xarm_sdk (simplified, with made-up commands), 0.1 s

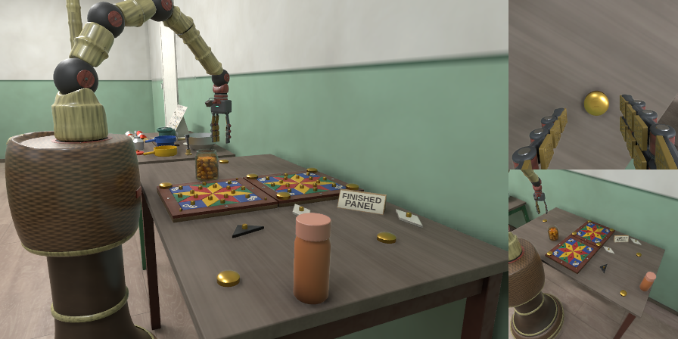R 473 498 121, -1 -1 -100, -78 63 0, 61. Base. Camera 524 -1207 371, 6 97 -23, 100 -6 0
arm.set_servo_cartesian([473.2, 497.5, 121.3, -179.9, -0.7, -128.9])
arm.set_gripper_position(395)
base.move(0.0, 0.0, 0.0)

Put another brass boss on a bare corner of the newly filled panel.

arm.set_servo_cartesian([479.5, 514.1, 75.7, -180.0, -0.1, -128.9])
base.move(-0.1, 0.2, 0.0)
